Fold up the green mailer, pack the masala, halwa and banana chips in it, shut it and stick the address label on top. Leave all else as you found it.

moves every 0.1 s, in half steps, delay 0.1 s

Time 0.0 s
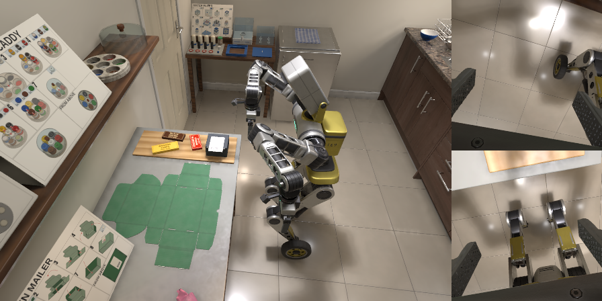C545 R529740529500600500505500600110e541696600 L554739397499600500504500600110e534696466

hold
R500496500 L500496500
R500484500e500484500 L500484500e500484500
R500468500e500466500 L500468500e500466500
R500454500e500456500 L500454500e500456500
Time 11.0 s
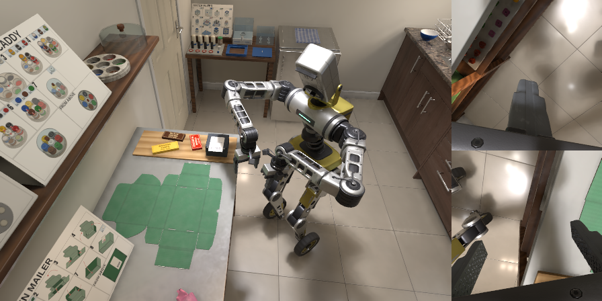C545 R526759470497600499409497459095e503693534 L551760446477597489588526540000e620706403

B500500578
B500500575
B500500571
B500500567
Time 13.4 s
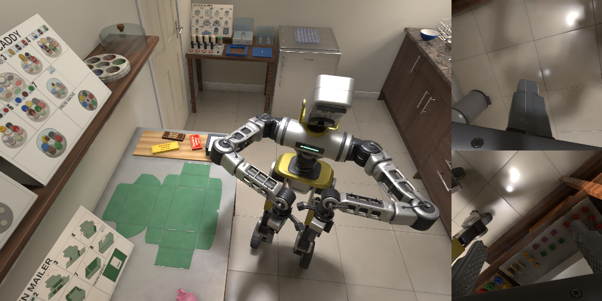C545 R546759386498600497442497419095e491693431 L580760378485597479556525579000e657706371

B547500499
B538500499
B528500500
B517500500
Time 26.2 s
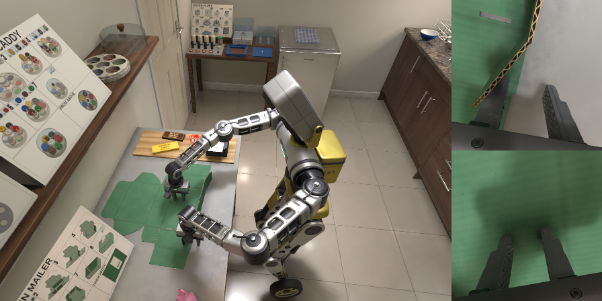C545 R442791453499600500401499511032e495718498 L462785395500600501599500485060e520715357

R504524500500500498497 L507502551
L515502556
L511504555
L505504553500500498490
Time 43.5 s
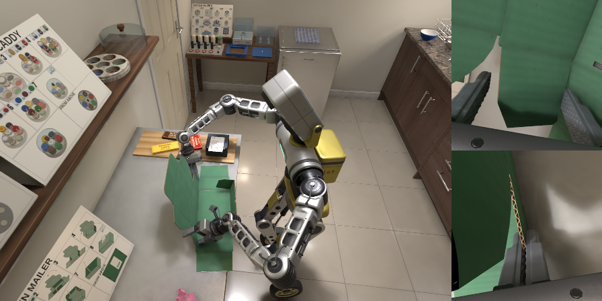C545 R461784482529582450405531496002e502717548 L462781396422563498563578503079e542723340

L511500467501502490500
L518492441504502482500
L510492441507504469500
L500490476518508460500
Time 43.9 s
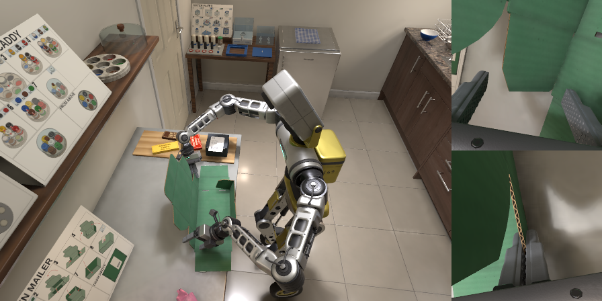C545 R461783482528583451405530496002e502716548 L464779387434575504575565506084e548717336

L495490489523506454500
L495490491525506452500
L497490494525506452500
L497490494525506452500
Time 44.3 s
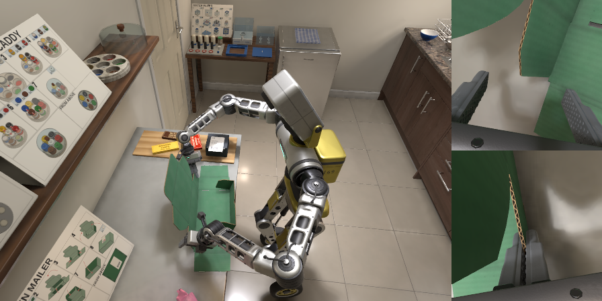C545 R461783482528582451405530496002e502716548 L463777385461590519592538511084e544711337

L496490496525508452500e457492524
L494488495525508454500e446496533
L494490495525506454500
L496492496525506454500
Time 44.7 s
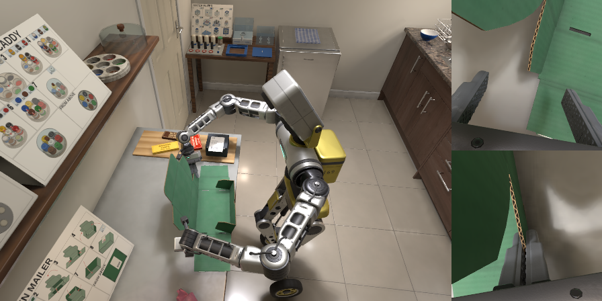C545 R461783482528582451405530496002e502716548 L462774384495592538600501510084e533711344

L496492496522506458500
L495492493520506462500
L498500502515504471473
L504516519506502484500
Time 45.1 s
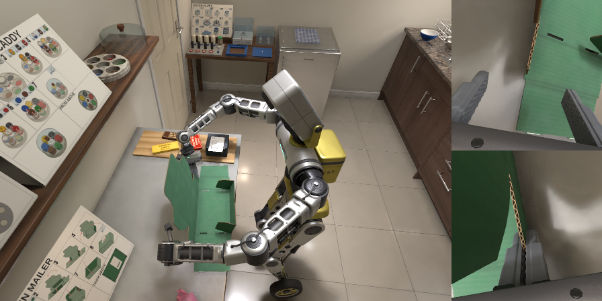C545 R461783482528582451405530496002e502716548 L461773384522583551596473503072e520715357

L507530529500500496500
L509534531
L509536529
L509538527
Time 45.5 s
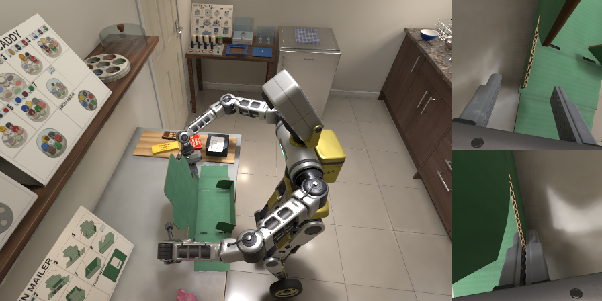C545 R461783482528582451405530496002e502716548 L463780390524583551596471503057e520719357

L508532521500500500460
L503516508500500500460
L500504502500500500460e502494500
L500500500500500500477
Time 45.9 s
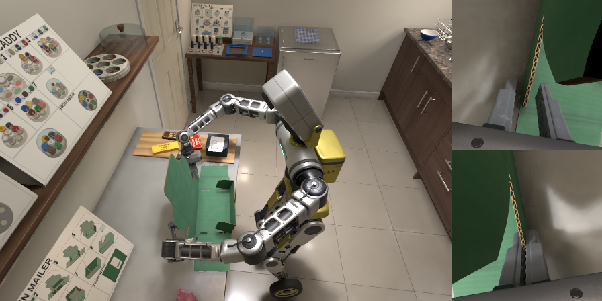C545 R461783482528582451405530496002e502716548 L464784393524583551596471503015e521720357

hold
L500500500
hold
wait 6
L502500500
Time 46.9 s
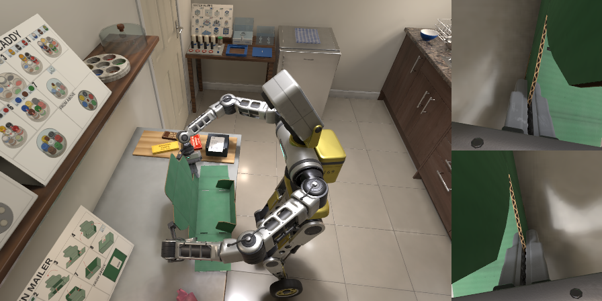C545 R461783482528582451405530496002e502716549 L464784393524582551595470503002e520720358

hold
hold
hold
R492502499501500508500 L496500500499498508500
R486502499501500514500 L492500499499496514500
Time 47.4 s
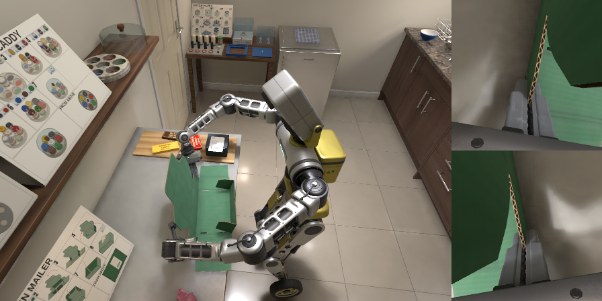C545 R461783482527583451404529496002e502716549 L464784393524583551596471503002e521720356

R486502499502502518500 L494498499498494518500
R488502499502508518500 L496498500496490518500
R494502497505518515500 L500498500495478514500
R496502498505528511500e510478521 L502498500495470510500
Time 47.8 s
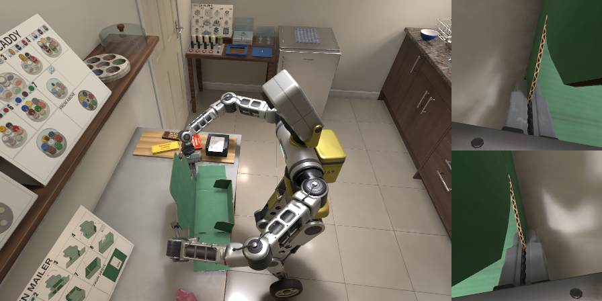C545 R458783482514586451401517502002e504714552 L464783393507586550598483514002e528718349

R496502496505532511500 L504498502495466510500e540484464
R496502496505532511500 L506500503495464510500
R498504496505532509500 L506500505495464508500
R499504494503532508500 L505500507497466508500
